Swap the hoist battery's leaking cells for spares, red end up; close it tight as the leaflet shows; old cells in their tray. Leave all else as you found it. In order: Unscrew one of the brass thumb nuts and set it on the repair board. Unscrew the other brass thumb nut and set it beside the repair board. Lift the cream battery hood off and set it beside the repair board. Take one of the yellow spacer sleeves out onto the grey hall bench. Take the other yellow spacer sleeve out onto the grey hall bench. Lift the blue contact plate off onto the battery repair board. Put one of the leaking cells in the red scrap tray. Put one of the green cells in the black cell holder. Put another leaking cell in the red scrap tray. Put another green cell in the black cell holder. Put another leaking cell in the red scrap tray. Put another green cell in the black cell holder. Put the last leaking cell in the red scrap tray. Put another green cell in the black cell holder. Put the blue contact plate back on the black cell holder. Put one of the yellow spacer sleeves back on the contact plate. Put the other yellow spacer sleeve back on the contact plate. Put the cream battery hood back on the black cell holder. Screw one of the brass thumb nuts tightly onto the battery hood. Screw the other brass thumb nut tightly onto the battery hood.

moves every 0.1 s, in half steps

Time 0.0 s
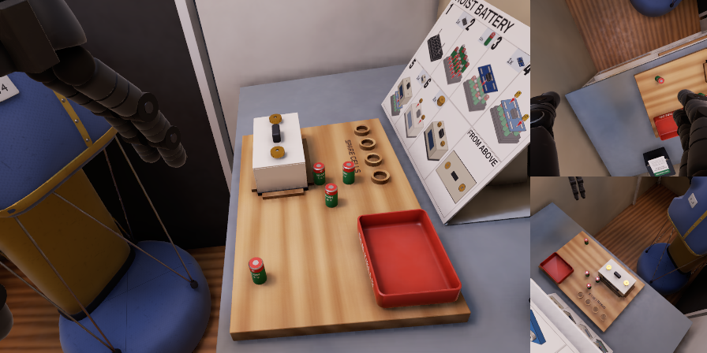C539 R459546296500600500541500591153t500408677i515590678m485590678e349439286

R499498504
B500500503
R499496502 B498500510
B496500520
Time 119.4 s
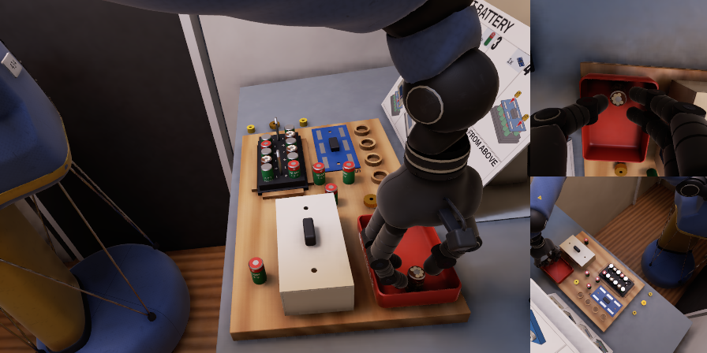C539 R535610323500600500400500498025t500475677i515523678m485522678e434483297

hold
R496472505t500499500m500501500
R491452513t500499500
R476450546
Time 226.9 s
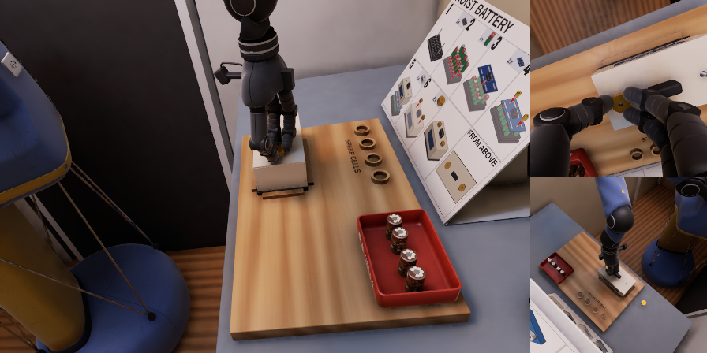C539 R490599386500600500546500589013t500482676i515516677m485518677e432472302

R496500502500594500500
R496500505498592499500
R495498503498594499500
R495498503500592500500t500506498m500495499
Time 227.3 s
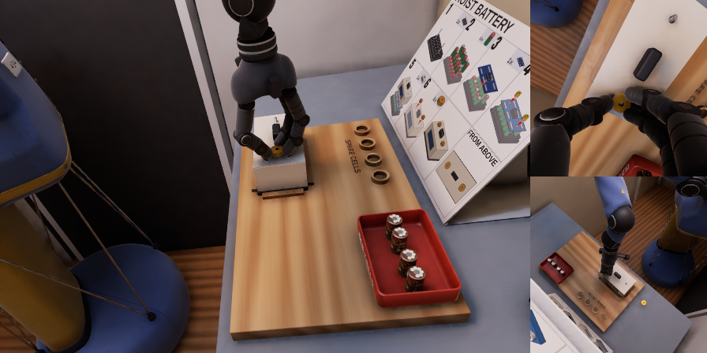C539 R490599386500600500593500537013t500482676i515517677m485518677e433475301

R497498503500578500500t500502500i500499500m500498500
R497496503500562500500t500499500i500501500m500501500
R496498502500534500500t500498500i500502500m500502500
R497498500t500497500i500504500m500503500
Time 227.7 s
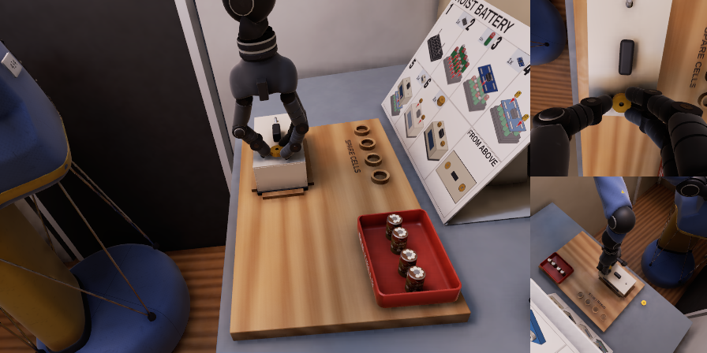C539 R490599387500600500600500501017t500480676i515518677m485520678e434477300

Rt500495500i500505500m500504500
R497496500500500500500t500494500i500507501m500506500
R497496500500496500500m500504500
R497496500500476500500t500497500
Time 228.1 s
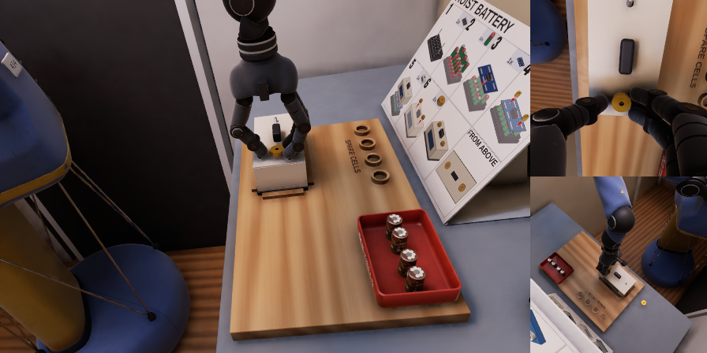C539 R490599386500600500600500504029t500474676i515525678m485525678e434477300

R499494502500452500500
R500492500500430500500
R498490499500414500500
R498490499498408499500
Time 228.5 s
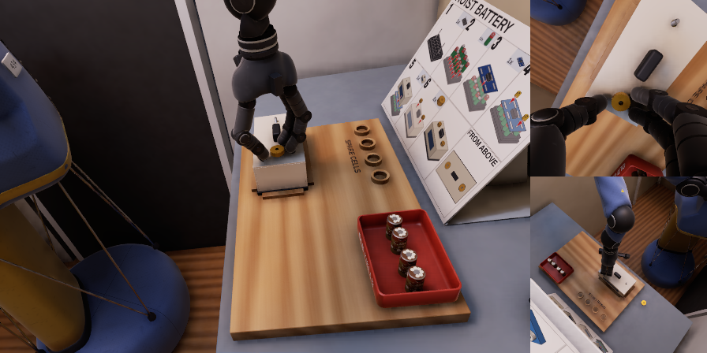C539 R490598386500600500583500556030t500473676i515525678m485525678e433475301

R500490500498406499500
R500490500500406500500
R499494502500406500500
R499496502498408499500
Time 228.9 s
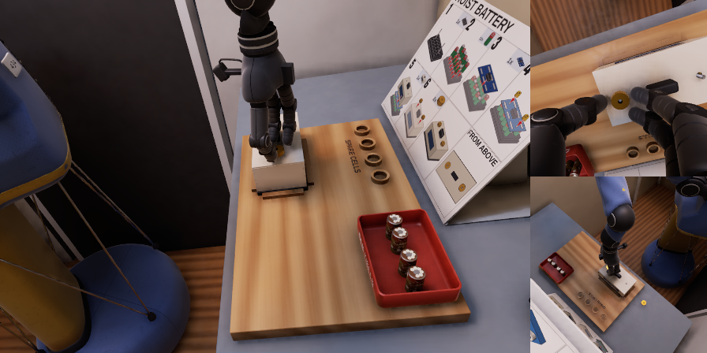C539 R490597386500600500525500597029t500473676i515525678m485525678e432471303

R499496502497408500500
R500496500499408502500
R500498500500406500500e495484509
R499498502500406500500
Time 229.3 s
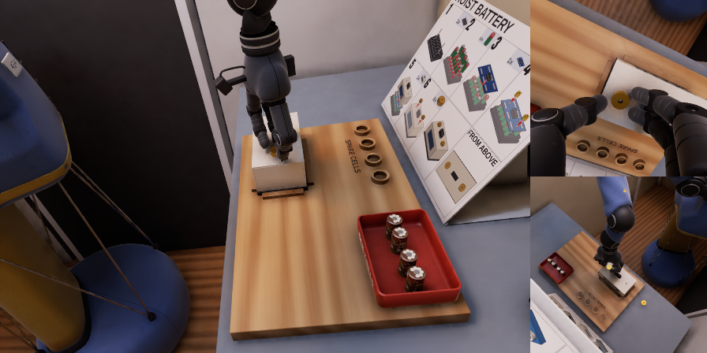C539 R491597386500600500456500590030t500473676i515525678m485524678e431466306

R497496503500404500500
R497496503500404500500
R499496502498402499500
R500496503500402500500
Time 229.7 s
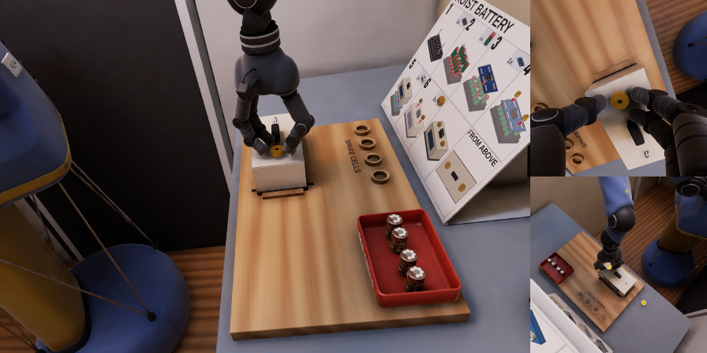C539 R491597386500600499407500537030t500473676i515526678m485525678e430462309

R497496503500402500500
R497498503500404500500
R497496503500404500500
R497496503500404500500e495482515
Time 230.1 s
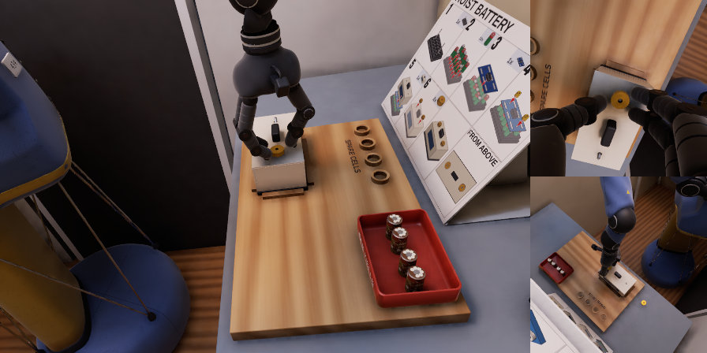C539 R491596387499600500406499465030t500473676i515526678m485525678e429457313

R496496502500404500500
R496498502500402500500
R496496502500404500500
R496496502500404500500
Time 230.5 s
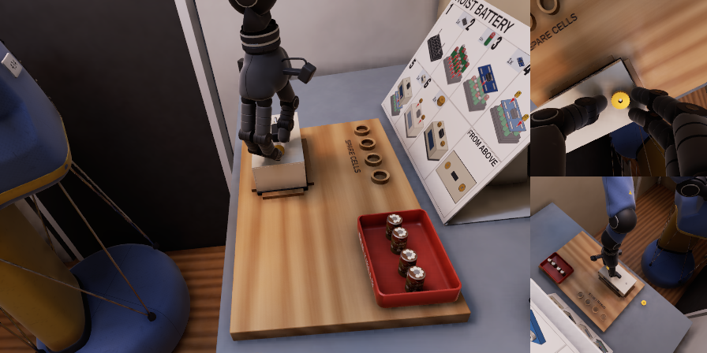C539 R491596387499600499454499411030t500473676i515526678m485525678e428453317

R494498500500404500500e494482516
R494498500500402500500
R496498502500404500500
R496500502500402500500t500504500i500495500m500496500
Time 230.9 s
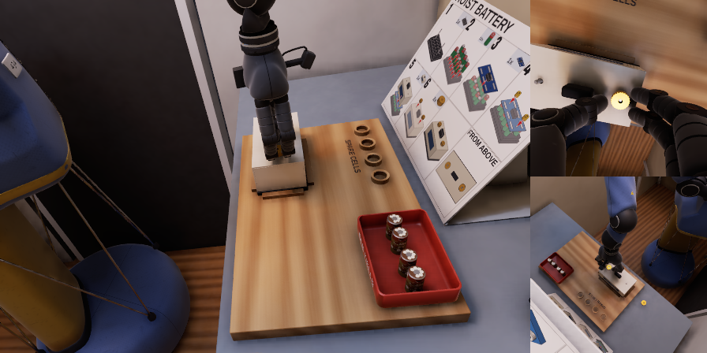C539 R491597387500600499527499404029t500474676i515525678m485525678e426448321

R494504500500404500500
R494504500500406500500m500496500
R496504499500418500500t500504500i500495500m500496500e507514485
R496502499500434500500t500504500i500496500m500496500e509526474
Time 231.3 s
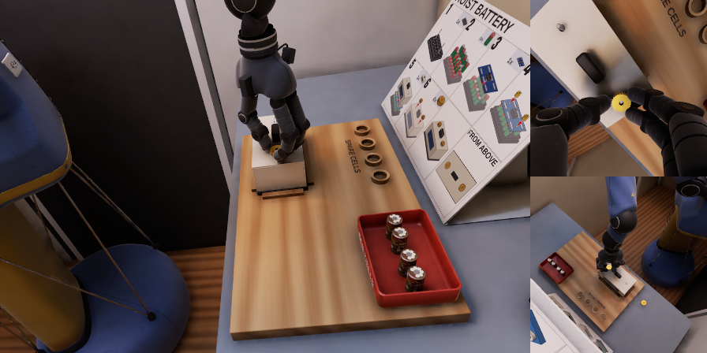C539 R490598387500600499580500440019t500479676i515520678m485520678e426446323

R497502500500478500500t500499500i500499500m500500501
R497500503500530500500t500502499i500498499m500499499
R497498503500568500500t500505498i500496498m500497498
R499496502501588498500t500506498m500495498
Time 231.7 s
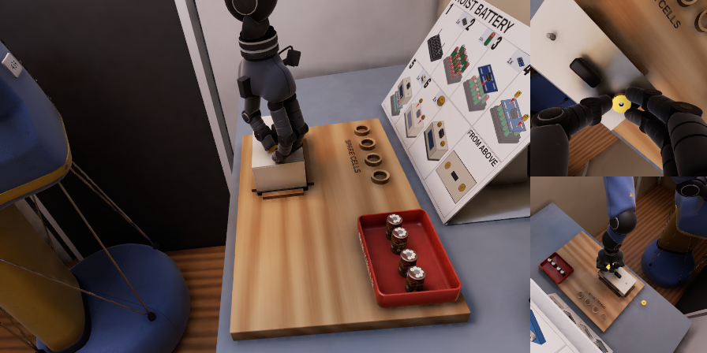C539 R490599387500600499561500420015t500481675i515518677m485519677e428450320

R499496502501594498500t500506498i500495498
R499496502500596500500t500506498m500495499
R499496502500598500500
R499496502500598500500t500507498i500494499m500494499
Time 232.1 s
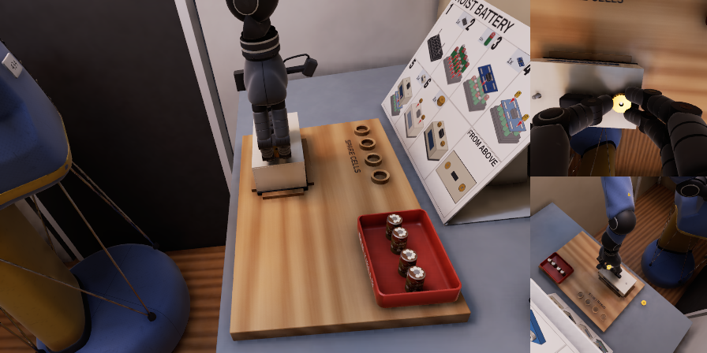C539 R491599387500600500492500400014t500481675i515517677m485518677e429455315

R500496500500598500500m500494498
R500496500500598500500i500494498
R497496500500596500500t500508497m500494498
R498496499500596500500
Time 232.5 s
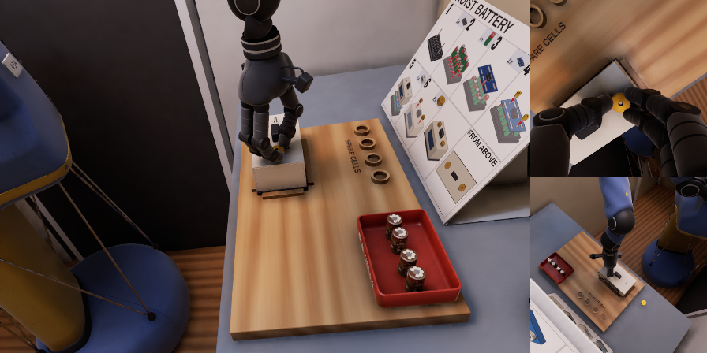C539 R491599387500600500427500432013t500481676i515516677m485517677e430460312

R498496499500596500500
R497496500498596499500
R497496500498598499500
R498496499500598500500
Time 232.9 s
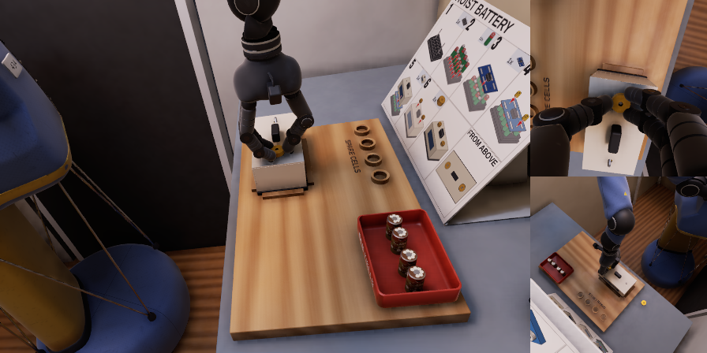C539 R491599386500600499400500499013t500481676i515517677m485517677e431464308

R497496497501598498500
R496496499501598498500
R496496499500598500500
R496496499500592500500
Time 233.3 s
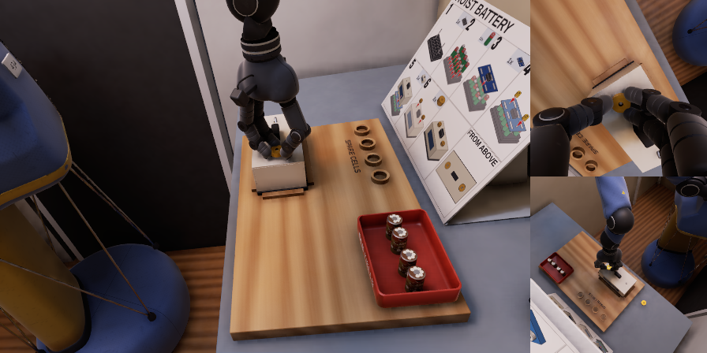C539 R491599386500600500425500566013t500481676i515517677m485517678e432469305

R494496500500590500500e503504497
R494496500500592500500e500496503
R496500502500592500500
R497502500500594500500t500507497i500498499m500495498
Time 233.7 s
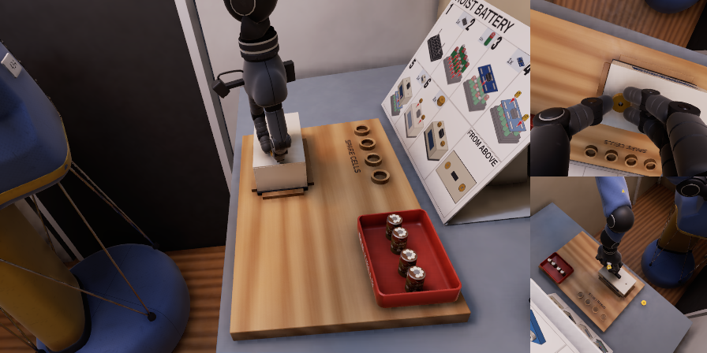C539 R490599386500600500484500599013t500481676i515515677m485518678e432470303

R497500500499594502500t500508497i500497499m500494498
R496500502499594502500
R495500503498592499500
R496500502498594499500
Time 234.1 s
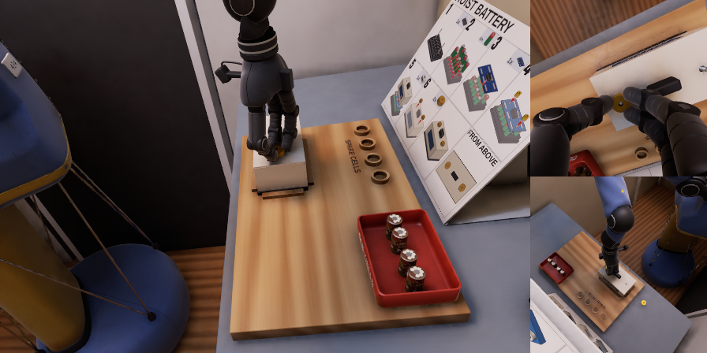C539 R490599386500600500552500585013t500482675i515515676m485518678e433474301

R496500502500596500500
R496500502500594500500
R496498502500592500500
R496498502500586500500t500504499i500498500m500496499
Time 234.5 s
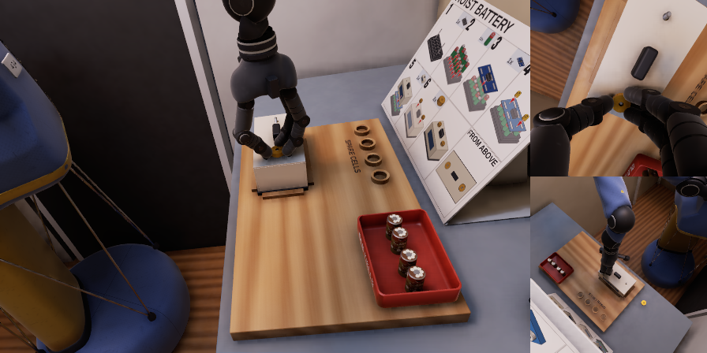C539 R490599387500600500595500531013t500482675i515516677m485518678e434478300

R496500502500572500500t500501500i500499500m500499500
R496500502500552500500t500498500i500501500m500501500
R497498500500526500500t500497500i500503500m500503500
Rt500496500i500504500m500504500
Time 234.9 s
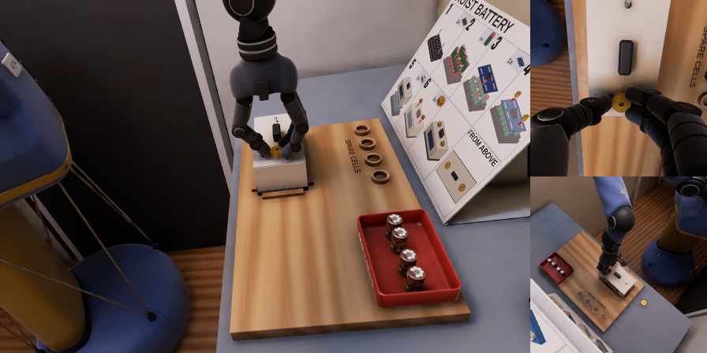C539 R490599387500600500600500500017t500480676i515518677m485521678e434479299

Rt500494500i500507500m500505500
Ri500508501
Rt500496501i500507501m500503500
R497496503500496500500i500503501
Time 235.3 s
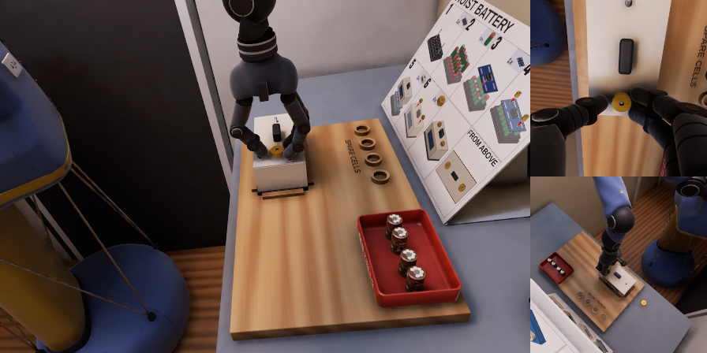C539 R490599387500600500600500500029t500474676i515526678m485525678e434479299

R499496502500476500500
R497494500498454499500
R498492499498432499500
R498490499500414500500
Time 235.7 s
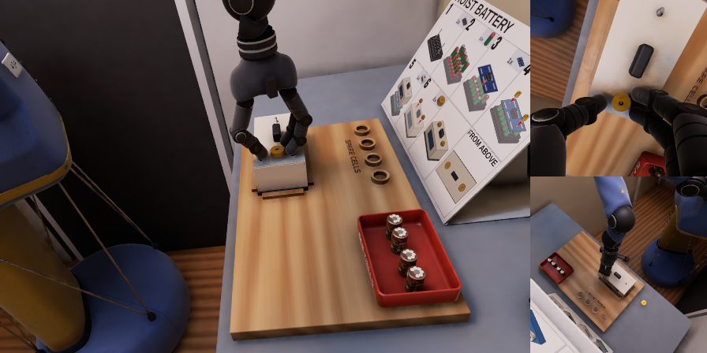C539 R490598386500600500592500540030t500473677i515526678m485526678e434477300

R498490499499408502500
R498490499499406502500
R499490502500408500500
R499494502500408500500
